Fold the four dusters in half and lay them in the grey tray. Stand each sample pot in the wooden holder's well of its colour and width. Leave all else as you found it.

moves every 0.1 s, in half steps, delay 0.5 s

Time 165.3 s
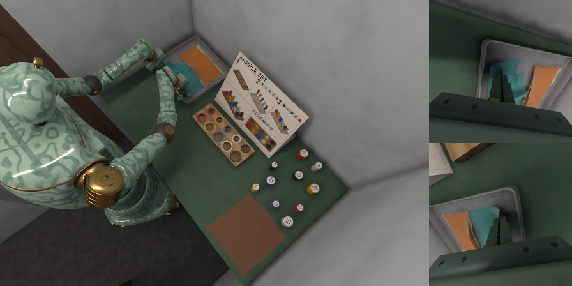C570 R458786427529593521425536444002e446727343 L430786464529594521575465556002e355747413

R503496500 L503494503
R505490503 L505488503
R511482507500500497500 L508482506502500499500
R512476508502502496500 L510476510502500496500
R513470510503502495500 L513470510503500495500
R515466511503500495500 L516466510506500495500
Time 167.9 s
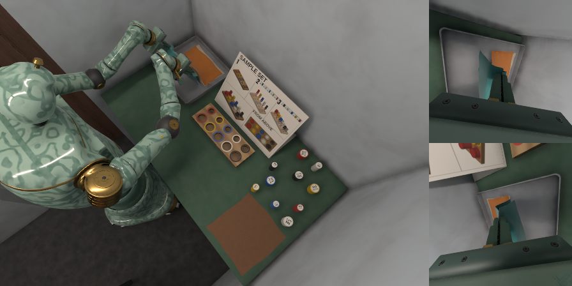C570 R470752436548580535435560452002e454717345 L442752472548580536565440547002e361740418

hold
hold
B503499500
B507499500
R503500500 L501500502 B512498500
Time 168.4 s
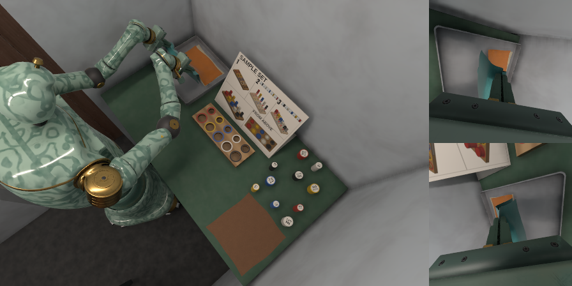C570 R470750437549579536436561453002e454716345 L443751472550579536564439547002e361740418

B516497500
B519497500
B521497500
B521497500
B520497500
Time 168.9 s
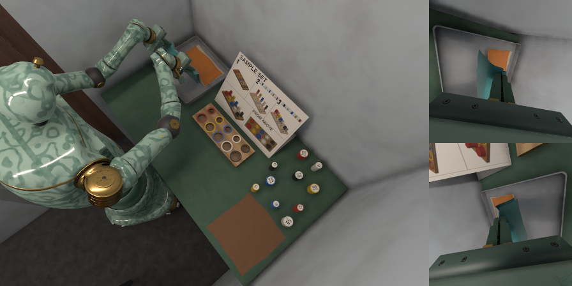C570 R472750438549579536436561453002e456716347 L444751473550579536564439547002e363740420

B518497500
B515497500
B510498501
B505499500
hold
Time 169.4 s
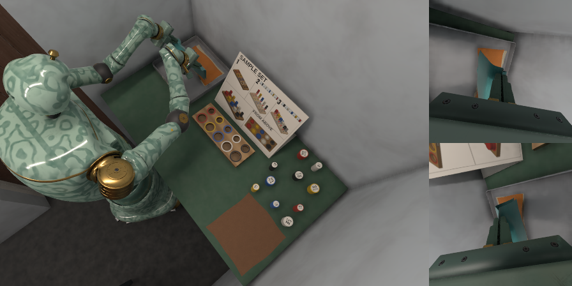C570 R481751444549579536436561453002e465716353 L453751480550579536564439547002e372740426

hold
hold
hold
hold
hold
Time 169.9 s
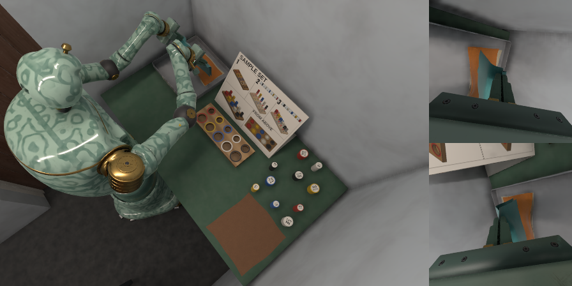C570 R486751447549579536436561453002e469716356 L458751483550579536564439547002e376740429

hold
hold
hold
hold
hold
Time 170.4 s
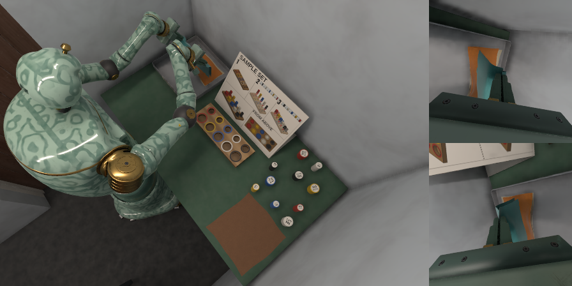C570 R486751447549579536436561453002e469716356 L458751483550579536564439547002e376740429

hold
hold
hold
hold
hold
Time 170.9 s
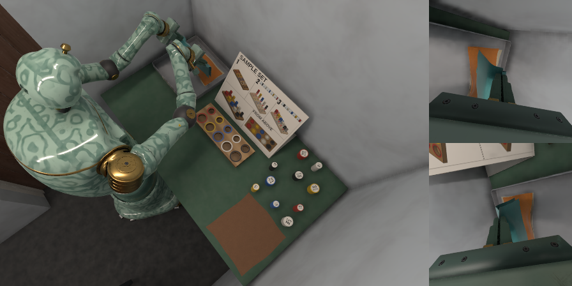C570 R486751447549579536436561453002e469716356 L458751483550579536564439547002e376740429

hold
hold
hold
hold
hold
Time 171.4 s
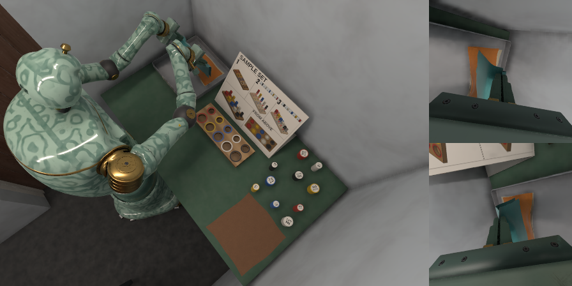C570 R486751447549579536436561453002e469716356 L458751483550579536564439547002e376740429

hold
hold
hold
R504498502 L504498502
R507498505502500499500 L507498505502500499500
R510498510502500496500 L512498511503500497500
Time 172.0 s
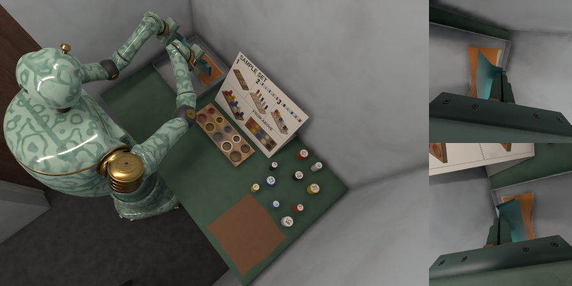C570 R486751447549579536436561453002e469716356 L458751483550579536564439547002e376740429

R516498513503500495500 L514500514505500496500
R520500515503500495500 L518500516505500493500
R521502516505500493500 L520500517505500493500
R521502516505500493500 L520500517505498493500
R520502515505500493500 L518502516506500495500
R520502515505500493500 L519502513506500495500
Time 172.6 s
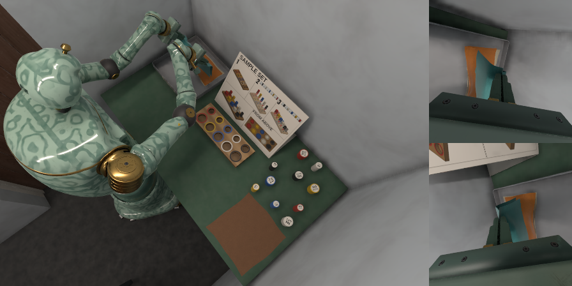C570 R489750450551577537438563454002e469715357 L461751486551577537563437546002e377739430

R519502513505500493500 L517504514505500493500
R519504513503500495500 L517506514503500495500
R519506513503500495500 L517506514505500496500
R517510512 L519510513505500496500
R516514510503500497500 L516516513
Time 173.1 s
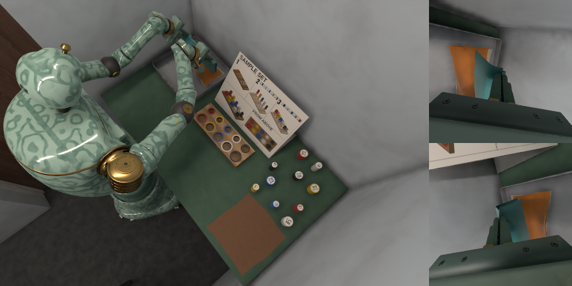C570 R494751454555573540441568457002e467712359 L466752490555573540559432543002e378737431

R512516508 L511516507500500497500
R505516503 L504514502
R495514494498500501500 L493512495500498500500
R484512487 L483512488500498503500
R478510482497500503500 L477510485498500504500
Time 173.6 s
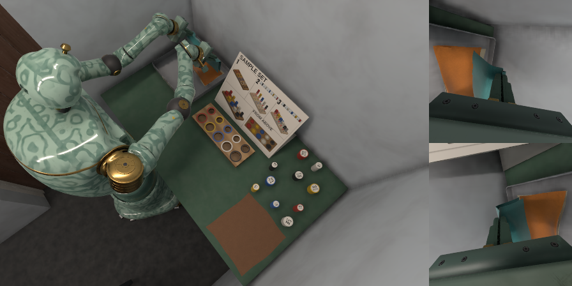C570 R498754457558570542444571459002e463710362 L471755494557570542557429541002e381734431

R476508481 L476508484
R478508482498500504500 L476508484497500503500
R480508483498500504500 L478508482497500503500
R479508484497500503500 L479508484498500504500
R479508484497500503500 L479508484498500504500
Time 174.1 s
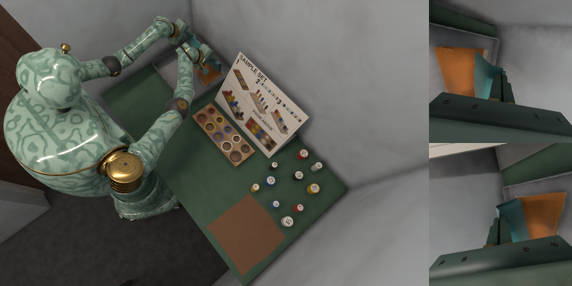C570 R497758456557571542443570458002e463713361 L469759492556571542557430542002e379737430

R479506484 L479506484
R479506484497500503500 L479506484498500504500e482512497
R479506484497502503500 L480506485498500504500e483510498
R479506484498502504500 L480506485497500503500e483510496
R482504484498500504500 L480504485
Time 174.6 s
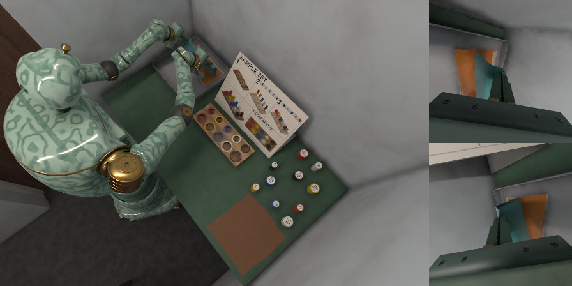C570 R491760452555573540441568456002e466718357 L463761488555574540559432543002e374742428

R483502486e508506491 L481502487500500503500
R487504490498500501500 L487502490
R492502494 L492502494498498501500
hold
L497500497
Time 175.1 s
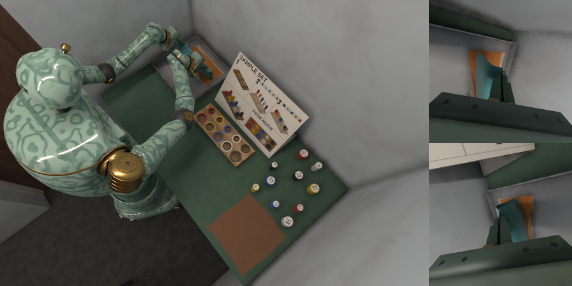C570 R485762448552576539439565455002e467722354 L458763484553575539561434545002e370745427

L499498498
R499498498
hold
hold
hold
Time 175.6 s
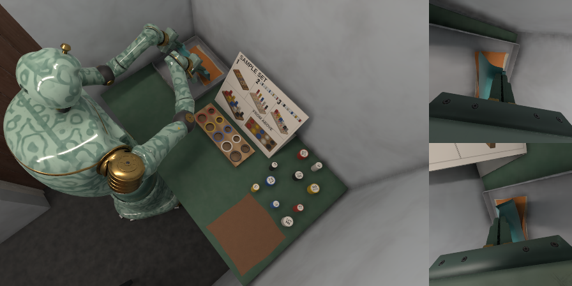C570 R483763446552576538438565455002e467723353 L456763482552576538561436546002e369746426

hold
hold
hold
hold
hold
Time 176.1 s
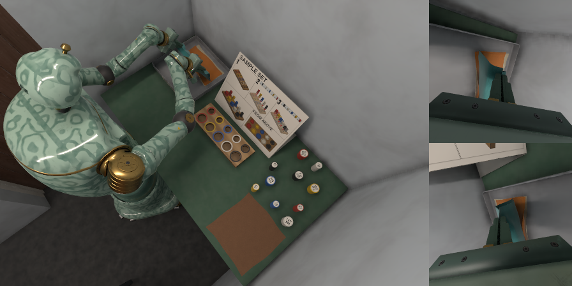C570 R483762446552576538438565455002e467723353 L456763482552576538561436546002e369746426

hold
R495504497498500501500 L495504497498500501500
R491508492 L489508493
R485512489498500501500 L485512489500500503500
R485512489497500503500 L485512489500500503500
R485512489 L485512489498500504500
R485512489497500503500 L485512489
R485514489 L485512489498500501500
R485512489500500503500 L484512490498502501500
R485512489498500504500 L485512492497502503500
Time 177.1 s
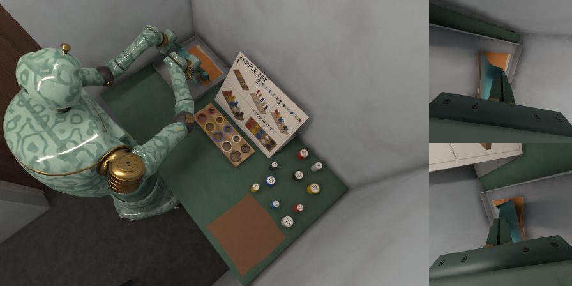C570 R481765444551578537437563454002e467724352 L453766480550578538563437546002e367748424

R488510489 L488508492
R492506494 L493506495
hold
hold
hold
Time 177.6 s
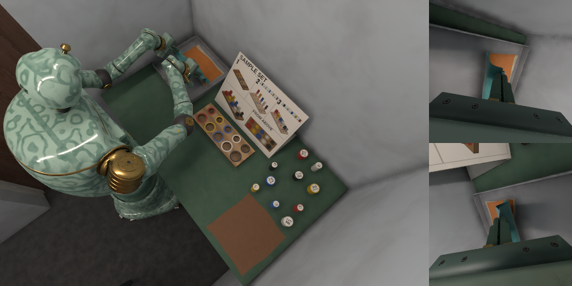C570 R477769442549580536436560453002e466727351 L449769478549580535564439547002e364750423

hold
R497502497498500501500 L495500497500498503500
R493506495 L492504494
R488510489497500503500 L487510490498500504500
R484512487497500505500 L484514487497500505500
R481514487495500507500 L481516487497500505500
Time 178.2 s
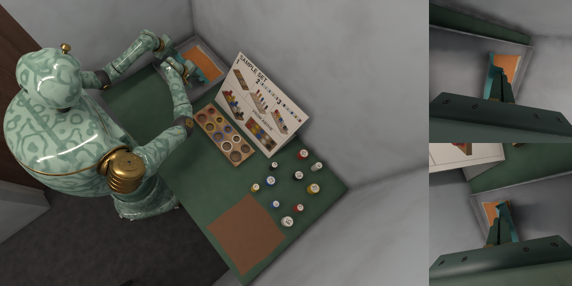C570 R476770441548580535436560452002e466728350 L448770477549580535565440547002e363750422

R483514486497502505500 L481516487497500505500
R481514487497502505500 L483514488495500507500
R483516486497500505500 L484514487495500507500
R484516487497500505500 L483516486497498505500
R483516486495500507500 L481516487497498505500e487504497
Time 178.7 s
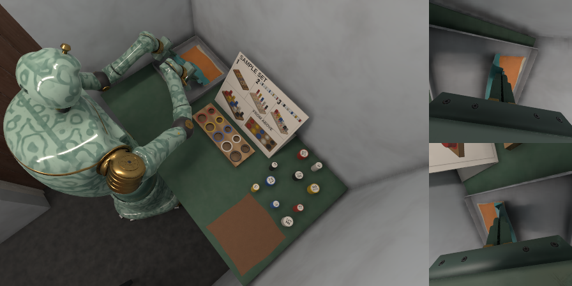C570 R473773439545583533434556451002e465730349 L445773474546582534567443549002e361752420

R481514487494500505500 L481514487497500505500
R481514487495500504500 L481514487495500507500
R483516486495500507500 L481516487495500507500
R483514486494500508500 L483514486495500507500
R483514486494500508500 L481514487495500509500
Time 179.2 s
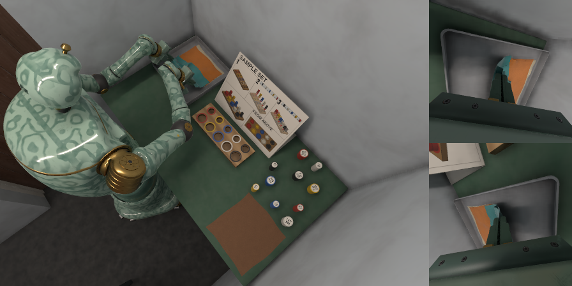C570 R469777435541586530430551449002e464733348 L441778471541586531569449551002e359753419

R481514487495500507500 L481514487495500509500
R481516487495500507500 L480516485494500508500
R480516485494500508500 L480514485494500508500
R482514484494500508500e500504497 L481514487494500508500
R483512486495500507500 L483514488495500507500
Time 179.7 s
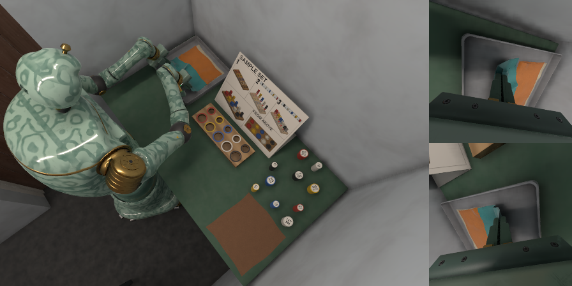C570 R463781431535590525427543447002e462735347 L435782467535590527573456553002e357755417

R488510489497500505500 L485512489495500507500
R489508493497500505500 L488508492497498505500
R493504495
L499500498
hold
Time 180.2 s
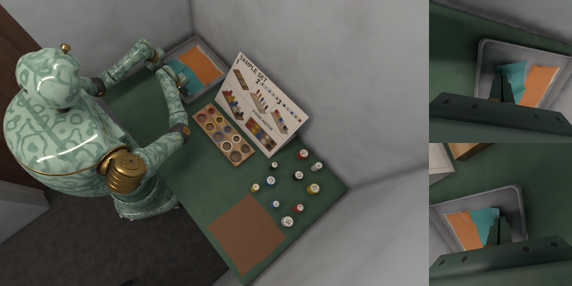C570 R459786428529593521425536445002e461737346 L431786464529593522575464555002e356756415

hold
hold
R500496500500500500506 L500496500500502500510
R500494500500502500510 L500494500500502500511
R500492500 L500494500
R500492500500500500507 L500494500500500500506
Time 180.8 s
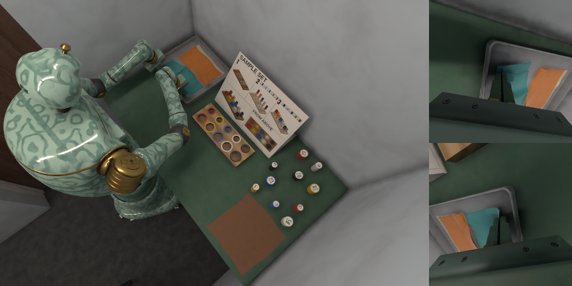C570 R458786427527594520424534444002e461738345 L430787463527594521575466556002e356756415

R500492500 L500494500
R500494500 L502494499
R500496500502500499500
L500496500
hold
hold
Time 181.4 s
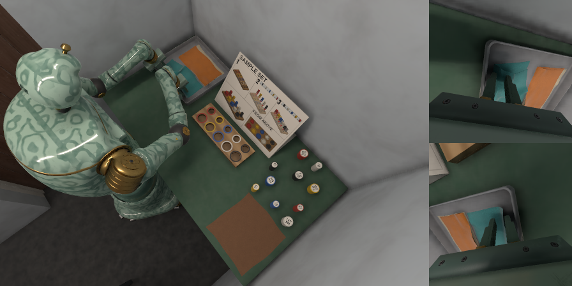C570 R458785427527594520424534445019e461737346 L430786463527594521576466555019e356756415

hold
R497488497500500500505 L497490497502500499505
R495476497502500499514 L493476495500500497515
R495464497502500496500 L493464495502500496500
R496458495503500495504 L496458495503500495504e497498503
